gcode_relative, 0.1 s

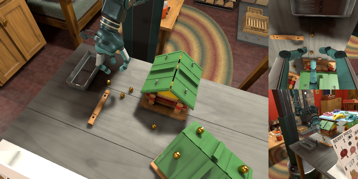R 383 -171 118, 6 7 -100, -59 80 2, 41, tips 0 -29 152, 25 14 153, -25 14 152. Base. Camera 818 -150 590, -56 8 -82, 10 99 2

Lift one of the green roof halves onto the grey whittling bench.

G91 G1 X5.7 Y24.4 Z9.7 A3.6 B-3.2 C3.4 S40.9
